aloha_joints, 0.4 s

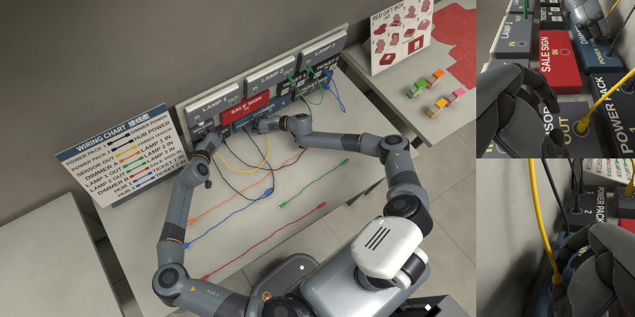R joints 41 57 -69 77 13 3 -4, 719 -240 40, 78 -13 -61, 20 98 6, 0, tips 14 35 106, 25 55 109, 6 45 63, -14 42 56. L joints 64 50 -75 78 -51 7 76, 717 23 191, 79 -11 -61, -3 98 -22, 9, tips 17 -29 108, 26 -64 109, 6 -44 75, -13 -40 67. Torso joints 641. Base. Camera 162 286 1279, 34 -26 -90, -60 -80 0
[1.117, 0.875, -1.313, 1.357, -0.884, 0.124, 1.324, 0.09, 0.017, -0.029, 0.108, 0.026, -0.064, 0.109, 0.006, -0.044, 0.075, -0.013, -0.040, 0.067, 0.723, 0.989, -1.204, 1.345, 0.231, 0.061, -0.078, 0.00, 0.014, 0.035, 0.106, 0.025, 0.055, 0.109, 0.006, 0.045, 0.063, -0.014, 0.042, 0.056, 0.641, 0.000, 0.000, 0.000]

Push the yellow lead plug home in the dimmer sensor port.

[1.106, 0.865, -1.303, 1.345, -0.883, 0.129, 1.312, 0.10, 0.017, -0.029, 0.108, 0.026, -0.064, 0.109, 0.006, -0.044, 0.075, -0.013, -0.041, 0.067, 0.643, 0.911, -1.098, 1.215, 0.400, 0.319, -0.130, 0.00, 0.021, 0.057, 0.094, 0.023, 0.032, 0.091, 0.006, 0.045, 0.063, -0.014, 0.042, 0.056, 0.643, 0.000, 0.000, 0.000]
